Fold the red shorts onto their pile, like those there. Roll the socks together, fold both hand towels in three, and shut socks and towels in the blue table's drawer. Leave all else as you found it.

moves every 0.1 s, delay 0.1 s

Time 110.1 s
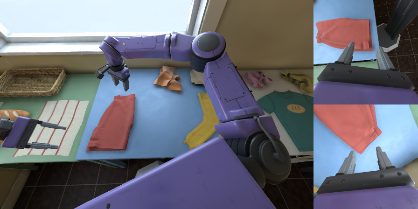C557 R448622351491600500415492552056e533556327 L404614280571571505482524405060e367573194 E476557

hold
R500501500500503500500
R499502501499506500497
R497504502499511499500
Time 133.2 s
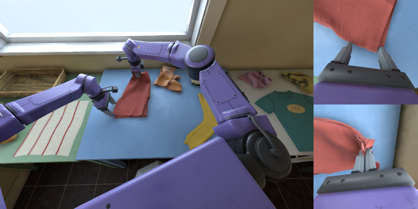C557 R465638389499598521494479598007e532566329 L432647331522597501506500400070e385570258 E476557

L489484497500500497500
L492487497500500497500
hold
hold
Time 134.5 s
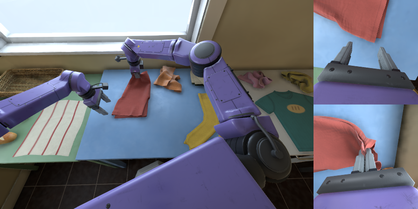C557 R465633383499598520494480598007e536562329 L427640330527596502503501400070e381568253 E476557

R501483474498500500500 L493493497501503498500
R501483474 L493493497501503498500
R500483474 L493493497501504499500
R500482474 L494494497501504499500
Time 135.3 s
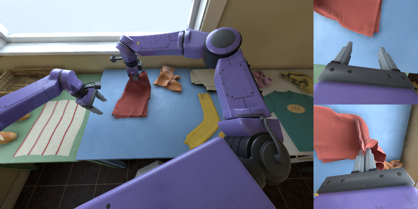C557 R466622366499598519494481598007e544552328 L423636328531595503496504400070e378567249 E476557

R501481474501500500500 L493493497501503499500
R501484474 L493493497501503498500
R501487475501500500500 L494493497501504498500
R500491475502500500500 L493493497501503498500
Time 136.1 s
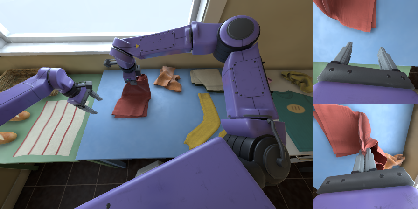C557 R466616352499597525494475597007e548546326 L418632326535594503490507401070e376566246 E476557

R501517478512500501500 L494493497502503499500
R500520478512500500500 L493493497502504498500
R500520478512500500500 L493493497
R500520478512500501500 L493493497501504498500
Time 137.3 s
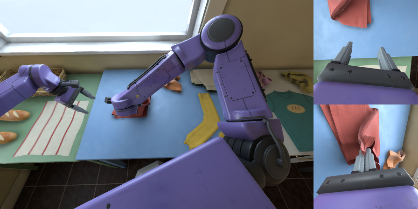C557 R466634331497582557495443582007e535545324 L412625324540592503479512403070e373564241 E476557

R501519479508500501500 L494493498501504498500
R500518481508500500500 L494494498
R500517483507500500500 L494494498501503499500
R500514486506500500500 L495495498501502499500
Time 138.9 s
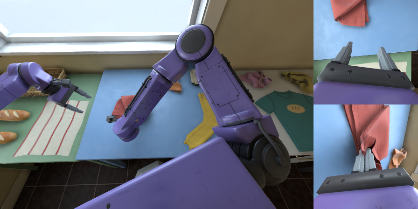C557 R467643321497574567496433574007e520548320 L409622323542591502475514404070e372564239 E476557

R501510486507500501500
R500510486507500501500
R501508488506500500500
R500505493505500500500
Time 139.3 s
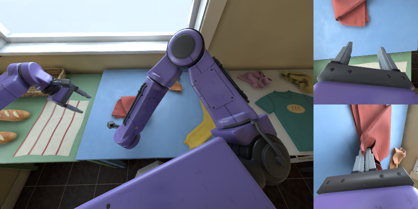C557 R467646318496569572496428569007e513550317 L409622323542591502475514404070e373564239 E476557

hold
hold
hold
hold
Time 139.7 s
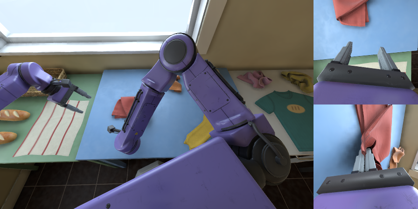C557 R467647316496566575496425566007e511550316 L409622323542591502475514404070e373564239 E476557

R500499499500500500505
R501499498500500500509
R501498497
R501498497500500500508
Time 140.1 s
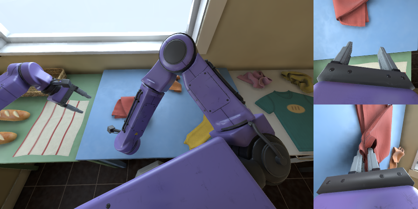C557 R467647316496566575496425566016e511550316 L409622323542591502475514404070e373564239 E476557

R500498496
R500497496500500500503
R500495490499500500500
R501491484499500500505
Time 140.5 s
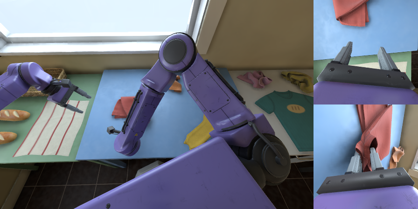C557 R467646314496567574496425566027e511550315 L409622323542591502475514404070e373564239 E476557

R502485476498500500500
R504480472497500500506
R506475477493500500500
R508472487488500499505
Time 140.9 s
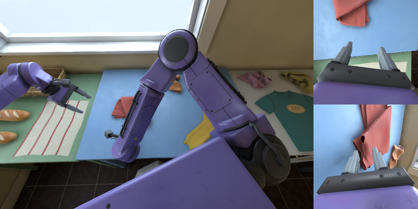C557 R468642307496568573496427568038e510548314 L409622323542591502475514404070e373564239 E476557

R514470498484500499500
R520469506481500499506
R525469511479500499500
R528470514478500499503
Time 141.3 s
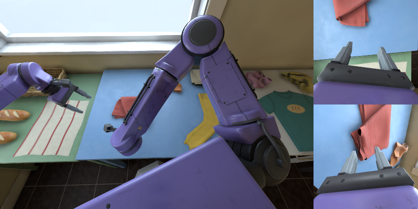C557 R473631307497582558495442581049e530542321 L409622323542591502475514404070e373564239 E476557

R528473517479500499500
R527477519481500499500
R525480523482500499500
R524482526483500499504
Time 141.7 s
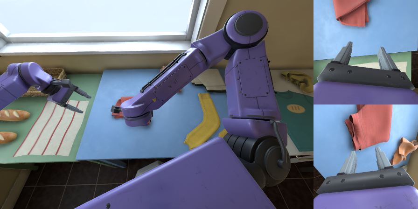C557 R482623313498592538494462592052e554543325 L409622323542591502475514404070e372564239 E476557

R524483531484500499500
R524484534484500499500
R524486538484500499500
R524487541484500499504
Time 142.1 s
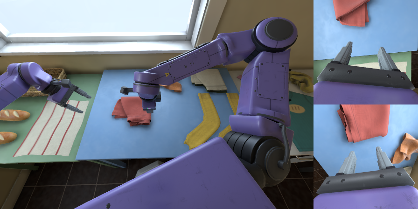C557 R488618321498597523494477597056e568545323 L409622323542591502475514404070e372564239 E476557

R522490542485500499500
R521492541486500499500
R517495535489500499500
R513497528491500499500
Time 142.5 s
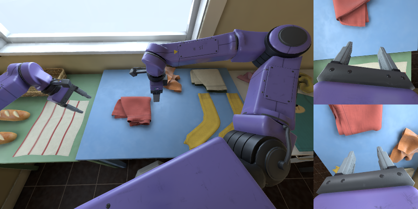C557 R495615335499600506494494600060e578548321 L409622323542591502475514404070e372564239 E476557

R508499517
R504499509
hold
hold
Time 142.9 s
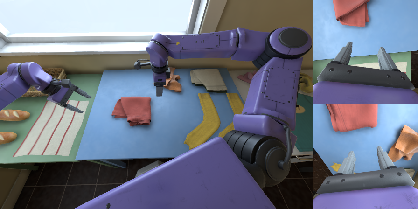C557 R498615340500600500494500600060e579549321 L409622323542591502475514404070e373564239 E476557

hold
hold
R494501502
R488503503499500500500
R480506506
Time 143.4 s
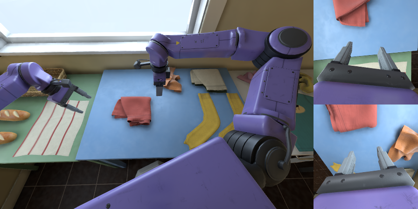C557 R497615341500600500494500600060e578549322 L409622323542591502475514404070e372564239 E476557

R474508508498500500500
R469512509498500500500
R466514510497500500500
R465517510497500500500
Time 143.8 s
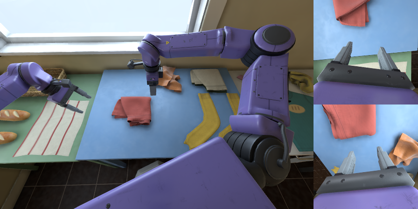C557 R489617343500600498494502600060e571549324 L409622323542591502475514404070e373564239 E476557

R465519510497500500500
R467521509
R469522508498500500500
R471524508498500501500
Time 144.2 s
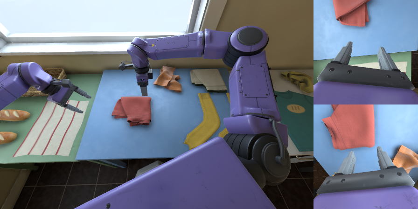C557 R477624347501600494494506600060e556553328 L409622323542591502475514404070e373564239 E476557

R473525507497500501500
R475527506496500500500
R477528505495500500500
R480529504495500500500
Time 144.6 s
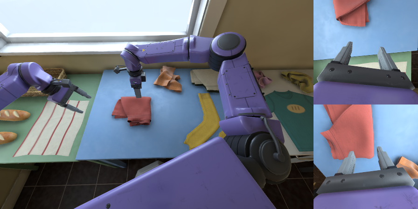C557 R470632348501600491494509599060e549557330 L409622323542591502475514404070e372564239 E476557

R483529503496500500500
R488525502497500500500
R491520501497500500500
R495512501
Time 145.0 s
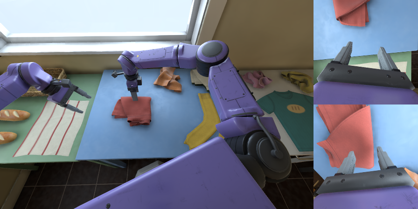C557 R464641349502599485494515599060e540564330 L409622323542591502475514404070e373564239 E476557

R497506500
hold
hold
hold
R500502500500500500493
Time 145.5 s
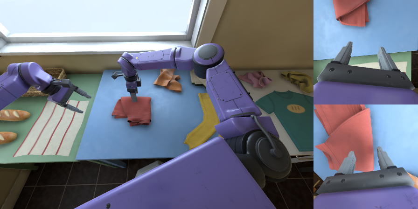C557 R463643350501599484494516599060e538565330 L409622323542591502475514404070e373564239 E476557

R500504500500500500479
R500508500
R500511500500500500483
R500513500
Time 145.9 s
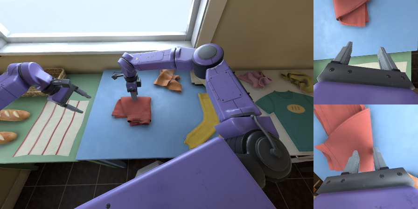C557 R463644350501599484494516599025e538566330 L409622323542591502475514404070e373564239 E476557

R500515500500500500487
R500515500
R500514500500500500495
R500511500
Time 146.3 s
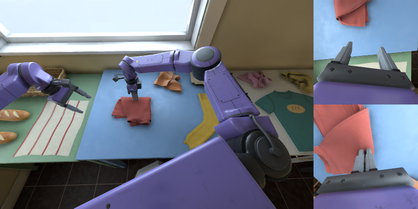C557 R463649350501599484494516599000e537569330 L409622323542591502475514404070e373564239 E476557

R500509500
R501508500
hold
R501506500500500500500
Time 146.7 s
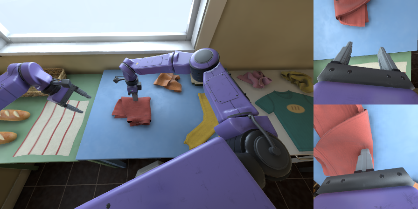C557 R463650350501599485494515599000e537570331 L409622323542591502475514404070e372564239 E476557

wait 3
R501505498
R501505497
R501505496
R501505495
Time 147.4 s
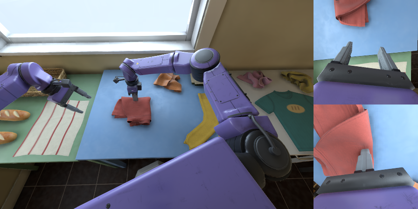C557 R463650350501599485494515599000e537569331 L409622323542591502475514404070e372564239 E476557

R501505495498500500500
R501505494
R501505494
R501505494
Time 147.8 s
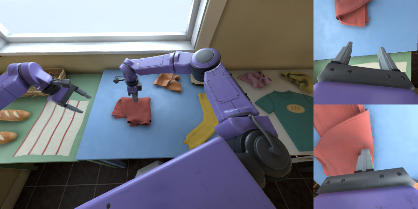C557 R463650349500599484494516599000e538570331 L409622323542591502475514404070e372564239 E476557

R501504494498500499500
R501504494
R501504494
R501504495
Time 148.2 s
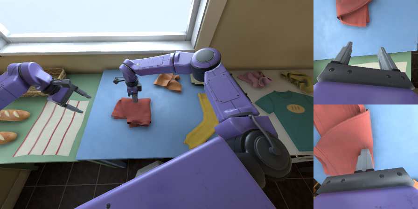C557 R463650347501599483494517598000e538569331 L409622323542591502475514404070e372564239 E476557

R501504495
R501504495
R501504494498500500500
R501504494
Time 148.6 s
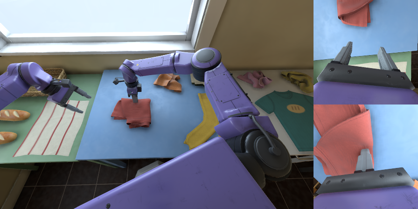C557 R463650346501599483494517598000e538569331 L409622323542591502475514404070e372564239 E476557

R501504494
R501503495
R501503496
hold
